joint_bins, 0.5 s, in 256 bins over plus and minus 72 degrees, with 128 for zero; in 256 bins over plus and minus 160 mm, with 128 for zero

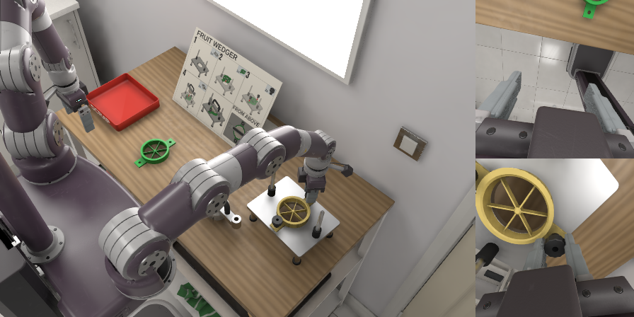R joints 3 81 5 45 -1 49 -139, 609 -214 1017, 0 -1 -100, 68 73 0, 30. L joints 50 13 31 121 0 14 -50, 239 399 1155, 0 1 -100, 0 -100 -1, 94. Torso joints 964. Base. Camera -82 -601 2129, 44 45 -78, 71 -70 0

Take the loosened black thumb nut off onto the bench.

128 129 128 127 128 129 86 119 128 128 128 128 128 128 128 255 128 128 128 128
